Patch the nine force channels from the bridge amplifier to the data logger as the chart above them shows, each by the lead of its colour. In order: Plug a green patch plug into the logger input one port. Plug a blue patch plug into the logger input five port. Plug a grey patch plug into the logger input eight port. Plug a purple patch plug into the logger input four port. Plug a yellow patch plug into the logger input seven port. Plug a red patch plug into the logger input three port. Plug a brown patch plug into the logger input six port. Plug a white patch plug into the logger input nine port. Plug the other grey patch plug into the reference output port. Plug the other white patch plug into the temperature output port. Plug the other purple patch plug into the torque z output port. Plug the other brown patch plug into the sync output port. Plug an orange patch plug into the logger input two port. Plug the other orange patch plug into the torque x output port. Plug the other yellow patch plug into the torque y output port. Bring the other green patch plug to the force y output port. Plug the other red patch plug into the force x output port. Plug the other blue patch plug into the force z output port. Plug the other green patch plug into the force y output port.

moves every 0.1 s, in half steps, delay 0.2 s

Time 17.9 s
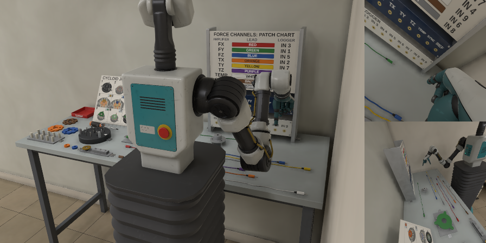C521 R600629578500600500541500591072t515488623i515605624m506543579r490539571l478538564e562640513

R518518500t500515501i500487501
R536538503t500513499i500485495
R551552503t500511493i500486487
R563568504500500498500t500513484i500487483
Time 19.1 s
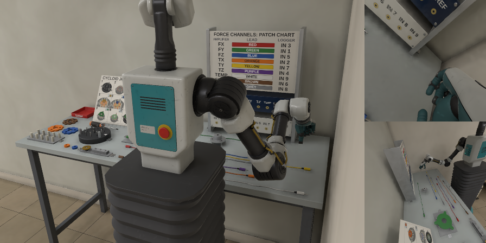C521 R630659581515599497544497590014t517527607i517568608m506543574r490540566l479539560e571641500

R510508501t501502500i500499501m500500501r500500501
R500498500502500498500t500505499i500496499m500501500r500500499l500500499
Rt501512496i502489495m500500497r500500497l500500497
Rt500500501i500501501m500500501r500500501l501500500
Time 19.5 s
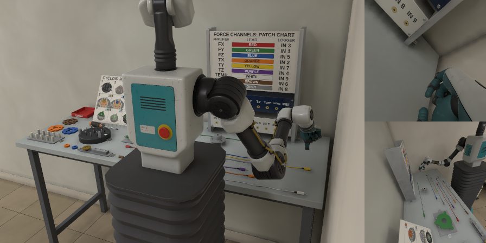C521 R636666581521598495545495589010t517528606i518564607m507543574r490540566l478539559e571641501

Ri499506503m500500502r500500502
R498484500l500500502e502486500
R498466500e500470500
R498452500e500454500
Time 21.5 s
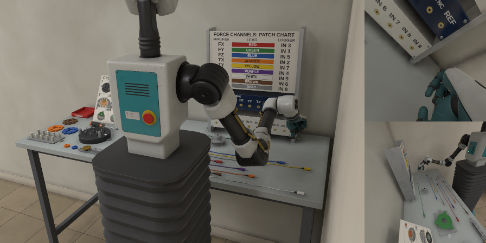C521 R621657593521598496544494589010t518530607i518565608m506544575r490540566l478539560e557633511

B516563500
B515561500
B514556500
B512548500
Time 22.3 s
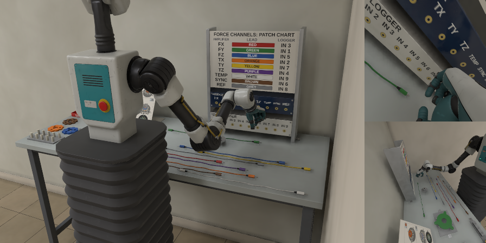C521 R584657623521598495545494589010t518530607i518565608m506544575r490540566l478539560e520632541

hold
hold
hold
hold
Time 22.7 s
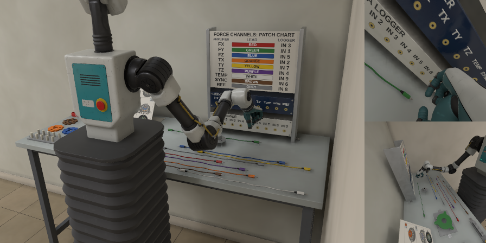C521 R583657624521598496545494589010t518530607i518565608m506544575r490540566l478539560e517632543

hold
hold
hold
hold
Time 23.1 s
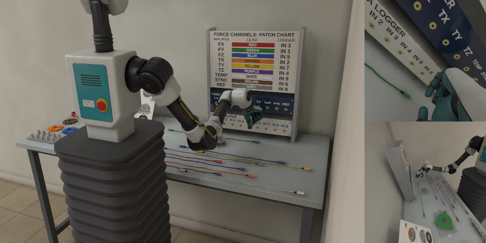C521 R582657625521598495545494589010t518530607i518565608m506544575r490540566l478539560e516633544

R503508508
R508522521
R513536535
R518548541
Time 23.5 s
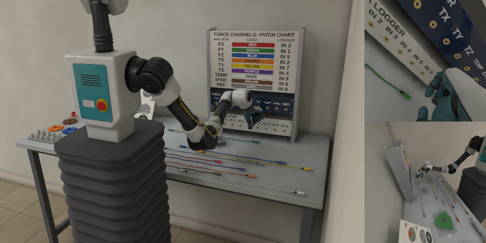C521 R584659626521598496545494589010t518530607i518565608m506544575r490540566l478539560e516632546

R518556539
R515558533
R510554521
R505542512
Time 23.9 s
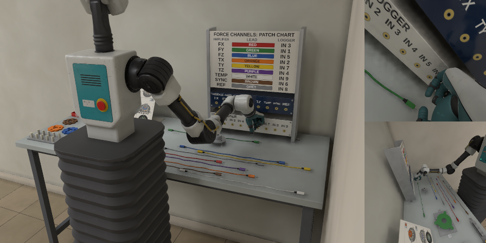C521 R587669633521598495545495589010t518530607i518565608m506544575r490540566l478539560e516630552

R498522504
hold
R498498500
hold
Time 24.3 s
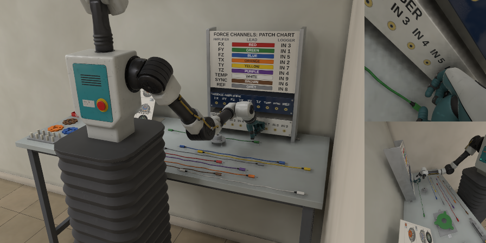C521 R588676636521598496544494589009t518530607i518564608m506544575r490540566l478539560e515628556

hold
R496506500498496502500
R492518501496494502500
R492528501496494502500
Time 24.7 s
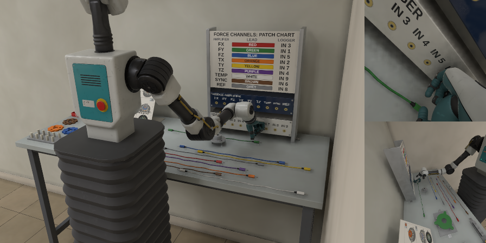C521 R588677636521598496544494590009t518530607i518564608m506544575r490540566l478539560e515628556

R494530501
R498526500
R498516500
R498506498i499501500
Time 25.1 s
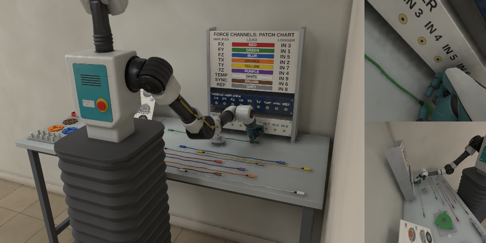C521 R587683636520598495541496591009t518530607i518564608m506544575r490540566l478539560e515627558

hold
R498500498498500500500
hold
Rt500499500
R496500500500502500500
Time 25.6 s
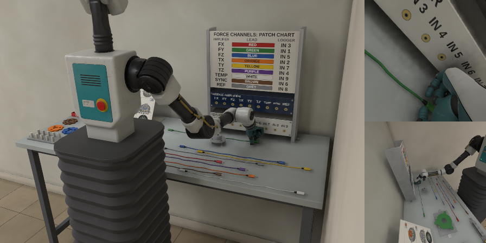C521 R587684636520598495541496591009t517530606i518564608m506544575r490540566l478539560e515627558

R494500501500504500500
R492500501500504500500i499502501
Rt500499501
hold
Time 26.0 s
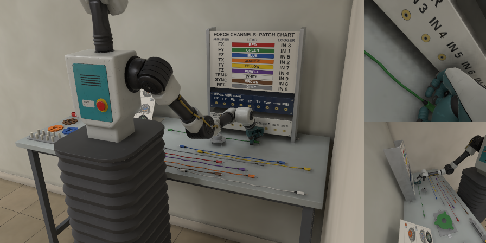C521 R587684636520598495543496590010t517529606i518564607m506544575r490540566l478539560e515627558

hold
Rt500504501i500496501
hold
Rt501504500i501495500
Rt501503500i501495500
Ri501495500
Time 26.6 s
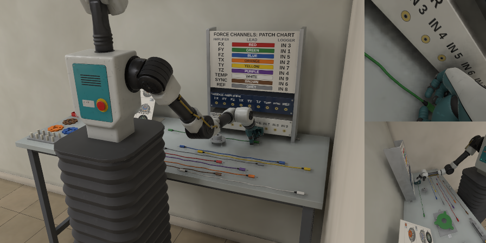C521 R587684636520598495543496590005t517532607i518561608m506544575r490540566l478539560e514627559

Rt500498500i500495500
Rt500496500i500495500
Ri500495500
Rt500501500i500499500
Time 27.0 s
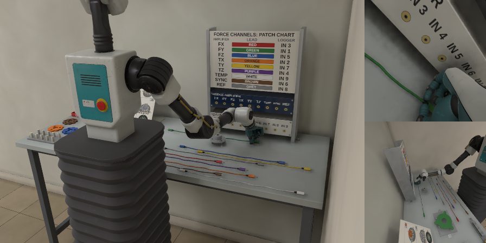C521 R587684636520598495543496590000t518534606i519556608m506544575r490540566l478539560e514627559

Rt500506498i500498498m500500498r500500498l501500499
Rt501509497i501496497m500500497r500500497l501500497
Rt501508497i501494497m500500497
Rt501507497m500500497r500500497l501500497
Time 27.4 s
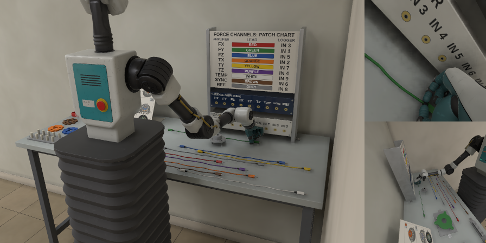C521 R587684636520598495543496590000t517534606i519553607m506544574r490540566l479539559e514627559

Rm500500497r500500497
Rt501507497i501493497m500500497r500500497l500500498
Rm500500497r500500497l500500498
Rm500500497l500500498
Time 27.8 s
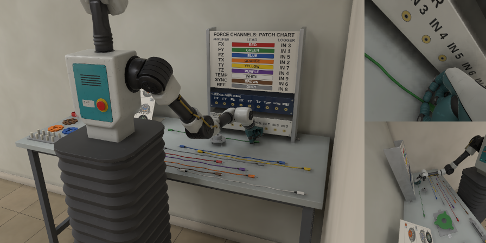C521 R587684636520598495543496590000t518537605i519553607m507544570r490540561l479540555e514627559

R496498498m500500497r500501497l500501498
R496488498
R494478499m500500497l500501498
R494468499498494498500t501506498r499501499
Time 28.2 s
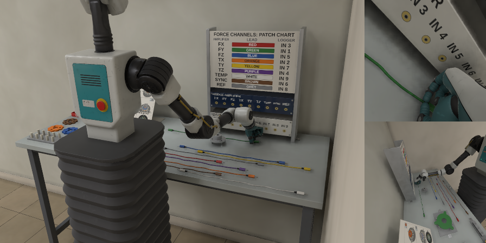C521 R587684636520598495543496590000t518537605i519552607m507544566r491540559l479540553e514627559

R492468499494486499500t501504499i501496498m500501498r499501499l500501499
R492466501492476501500m500501500r499502499
R490466503490470501500r500501500l500500501
R488460503488464501500t500504499m500500501
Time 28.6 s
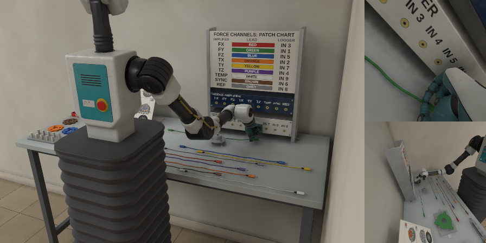C521 R586680636521598493539498592000t518536606i519552608m507544563r490541557l478541551e514627558

R484456503488460501500m500499501r500500501
R480448504492458501500
R476446502494458501500t501505498i501495497
R472442503496458500500t501504498
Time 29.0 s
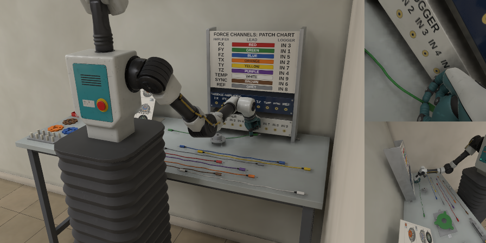C521 R584673637522597491517505598000t517536606i519553608m507545564r490542557l478541552e518625559

R468440505496458500500t501505498m500501499r500501499
R462440505498458500500t501506497i501494496l500500499
R458438506500458500500t501507497i501493496
R454442506500458500500t501507496i501492495m500500499r500500499l500501499
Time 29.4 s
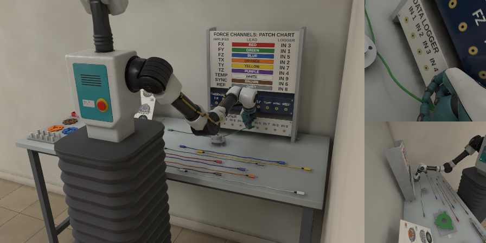C521 R579663638524597494489509599000t518537606i520553608m507544564r490542557l478541552e520623558

R451446508502458498500t501508496
R447452509504458498500i499492495
R441458509506458497500
R437466512508460499500
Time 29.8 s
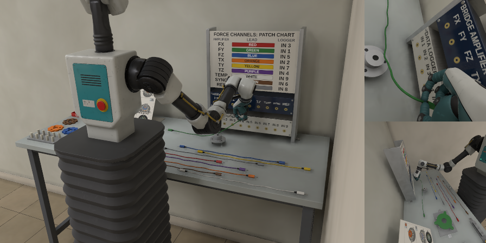C521 R571653640526597502461509592000t518537606i523552608m507545563r490543556l478542551e521622559

R431478514508460499500
R427496517510460497500
R421512519510460497500t501507497i496494496
R420536525512460497500t501504499i496496498
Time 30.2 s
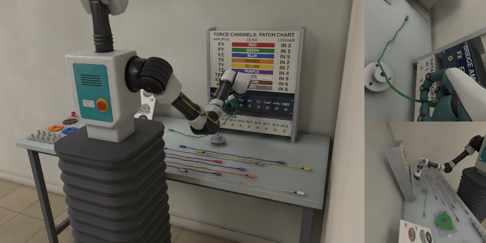C521 R560646642526596514438505578000t517537606i524551608m507545563r490543556l478542551e519623560

R421558531512462497500t501503499i498496498m500500501
R429582537512468499500i501495497r500500501l501499501
R441590539510476499500t501504498m500500502
R462586542508484499500
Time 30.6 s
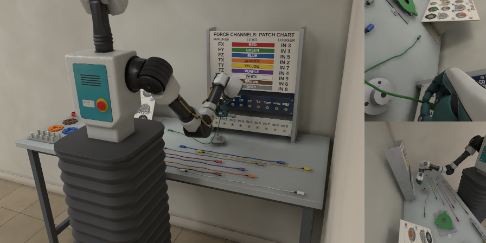C521 R545653648523593527419502559000t517537606i519552609m507545563r490543556l478542551e511627561

R478574544t501506498i501494496
R493552539t502506497i502493495m500500499r500500499
R501530528t502507497l500501499
R503508514502500498500t502508496i502492494
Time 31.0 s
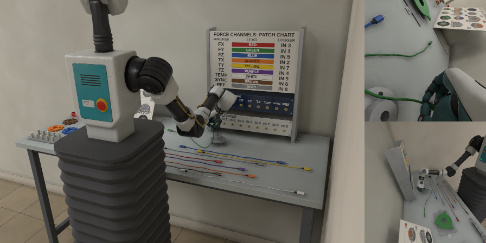C521 R536672658519592535412500548000t516537606i519552609m507545565r490543557l478541552e505625568

Rt501507497i499493495m500500499
Rt501504498i497495497
Ri497496498l501500501
Ri501495497m500500501r500500501l501499501
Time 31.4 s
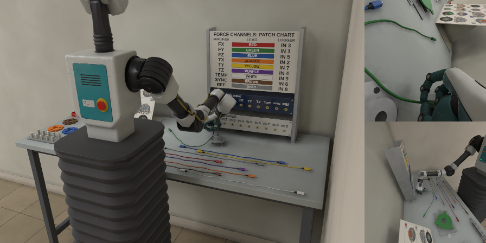C521 R537674661519592535412500548000t517538606i523552608m507545563r490543556l478542551e505624570

Rm500500502
hold
R496494500
hold
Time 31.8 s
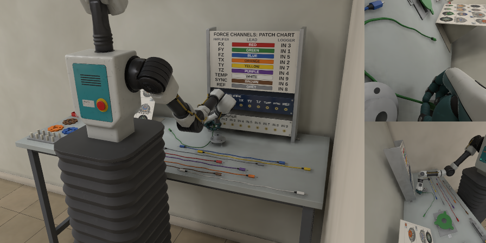C521 R537674661519591535412500548000t516537606i519552609m507545564r490543557l479541552e505624570

R496494498
hold
hold
hold
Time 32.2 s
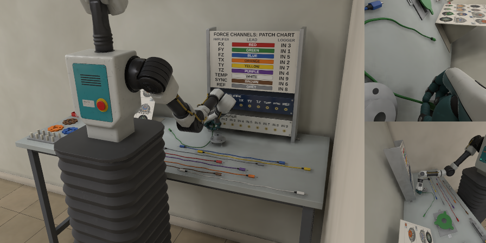C521 R536674661519591535412500548000t516537606i519552609m507545565r490543557l479541552e505624570

R498498502500506500500
R501500506500512500500
R501500508500516500500
R501500508500516500500
R501500506
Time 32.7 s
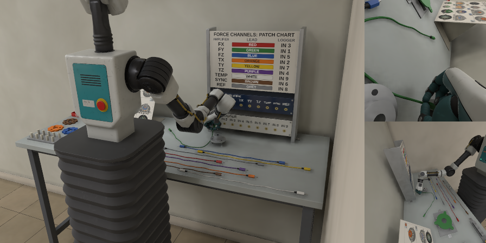C521 R537674661520592535414500551000t516537606i519552609m507545565r490543557l479541552e505624570

R503498506500506498500
R505496506
R505496506
R503496506
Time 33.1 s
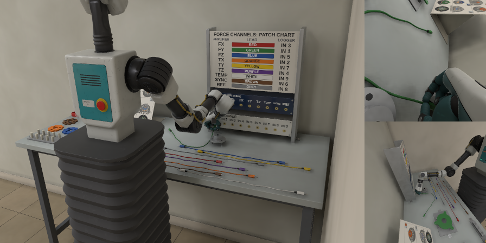C521 R538675663523592533418500558000t516537606i519552609m507545565r490543557l479541552e504624570

R502496504502498500500
R498488500504496498500
R495480494508496495500
R491478495510494495500l500500501
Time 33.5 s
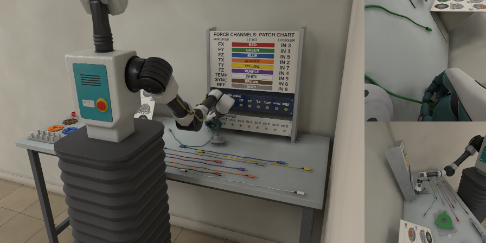C521 R539675664523591533418500557000t517537606i519552609m507545565r490543557l479541552e505623571

R494480497510494495500t501506498i502493496l500501500
R496482498509494493500i502493495m500500499r500500499
R496482500509494493500t501507497i501492495l500500499
R496484500510494495500t500505498i499494496m500500498l500500499
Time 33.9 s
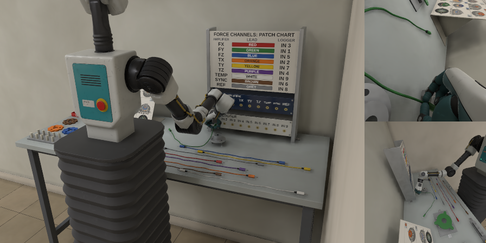C521 R538672663525589539416500554000t518537606i520553609m507545565r490543557l478542552e503626568

R498484500508494495500m499500500
R500488502506496495500t501506497
R500494504t501507497i502493495m499500500
Rt501508496i502492494m500500499
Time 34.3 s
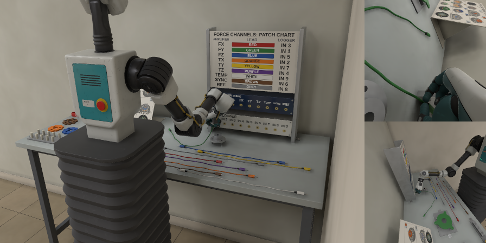C521 R538670663526586544414500551000t517536607i519553609m507545563r490543556l478542551e503627566

R500498504t501509496i502491494
Ri501490494
hold
hold
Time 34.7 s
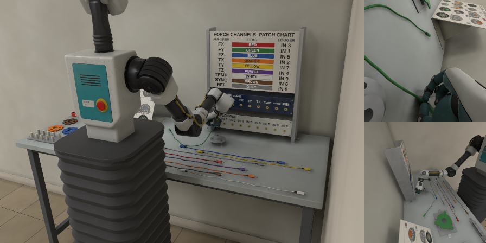C521 R538670664527585545414500551000t518536606i520553609m506545563r490543556l478542551e503627567

R501494508t502510495r499501499
R503494512
R505492516
R508492517
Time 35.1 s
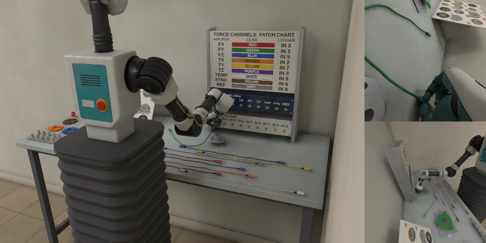C521 R538670664527585545414500550000t517536607i519553609m506545563r490543556l478542551e503627567

R508490519
R510490521
R508490519
hold
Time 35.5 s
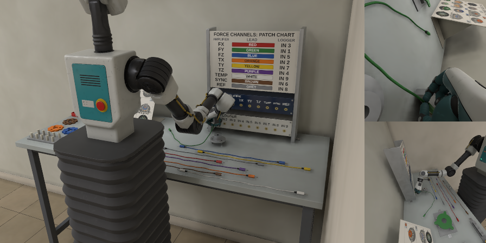C521 R539670665526585545414500550000t518536606i519553609m506545563r489543556l478542551e504625569

R505492514
hold
hold
R501492508
R498494500
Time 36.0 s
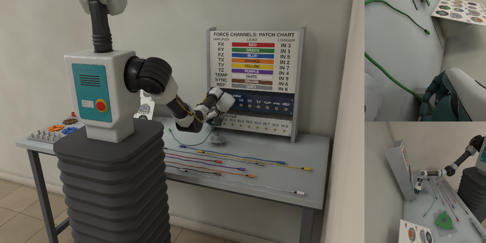C521 R539670666526585545414500550000t518536606i519552609m506545563r489543556l478542551e505624570

R496494496
R493496495
hold
hold
